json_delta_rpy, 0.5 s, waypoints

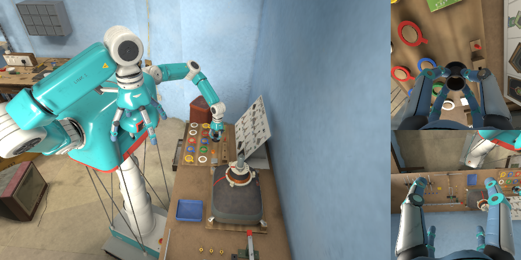R 364 -245 1418, 0 0 -100, 48 88 1, 126, tips 0 -73 123, 72 0 123, 0 72 123, -72 0 123. L 336 473 808, -1 0 -100, 67 74 -1, 29, tips 0 21 123, 21 0 122, 0 -22 122, -21 0 122. Base. Camera 706 -630 1806, -33 70 -63, 91 42 -1

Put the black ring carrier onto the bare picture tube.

{"right": {"position": {"x": 0.3, "y": -0.2, "z": -0.1}}, "left": {"position": {"x": 83.9, "y": -120.2, "z": 138.9}, "rotation": {"roll": -0.1, "pitch": 0.1, "yaw": 0.0}, "grip": 0.11, "thumb": {"thumb_x": 0.0, "thumb_y": -18.8, "thumb_z": -9.9}, "index": {"index_x": -23.9, "index_y": 0.0, "index_z": -12.9}, "middle": {"middle_x": 0.0, "middle_y": 27.9, "middle_z": -15.9}, "ring": {"ring_x": 23.9, "ring_y": 0.0, "ring_z": -12.9}}}
